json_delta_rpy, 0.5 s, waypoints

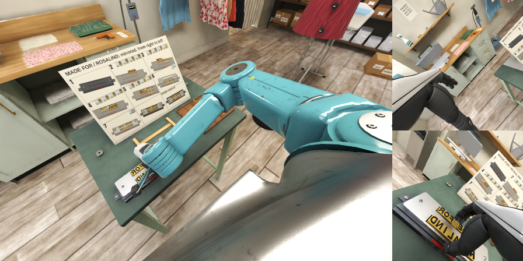R 398 -59 34, 4 0 -100, 99 11 4, 54, tips 16 11 124, 24 81 125, 7 81 126. L 503 353 420, 0 0 -100, -100 0 0, 96, tips 15 12 123, 21 -106 124, 4 -106 125. Base. Head -38 52. Camera 119 -46 519, 49 -38 -79, -61 -79 0

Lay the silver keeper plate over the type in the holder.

{"right": {"position": {"x": -0.2, "y": 1.1, "z": 0.9}, "rotation": {"roll": 0.0, "pitch": -0.1, "yaw": -0.1}, "grip": 0.42, "thumb": {"thumb_x": 1.9, "thumb_y": 23.2, "thumb_z": -3.2}, "index": {"index_x": -1.2, "index_y": -10.8, "index_z": -1.2}, "middle": {"middle_x": -1.0, "middle_y": -10.0, "middle_z": -2.0}}, "left": {"position": {"x": 0.1, "y": 0.1, "z": 0.1}}, "head": {"pan": 0.1, "tilt": 0.0}}
